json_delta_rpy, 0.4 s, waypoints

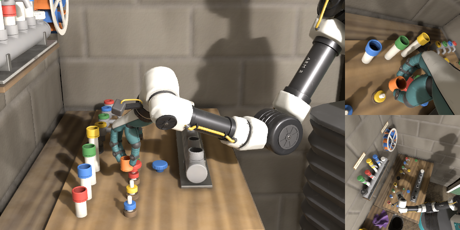R 532 -310 105, 0 0 -100, 35 -94 0, 23, tips 15 28 124, 23 66 125, 7 66 125, -10 42 56, -22 42 51. Base. Camera 831 610 552, -39 -86 -33, -91 42 0

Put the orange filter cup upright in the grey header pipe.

{"arm": {"position": {"x": -14.8, "y": 16.1, "z": 9.4}, "rotation": {"roll": 0.1, "pitch": 0.0, "yaw": 9.4}, "grip": 0.08, "thumb": {"thumb_x": 1.1, "thumb_y": 10.5, "thumb_z": -2.4}, "index": {"index_x": -0.8, "index_y": -5.6, "index_z": -1.4}, "middle": {"middle_x": -0.1, "middle_y": -5.1, "middle_z": -1.6}, "ring": {"ring_x": -0.6, "ring_y": 1.1, "ring_z": -0.5}, "little": {"little_x": 0.5, "little_y": -0.4, "little_z": 0.2}}, "base": {"forward": -0.2, "left": 0.0, "turn_left": 0.0}}
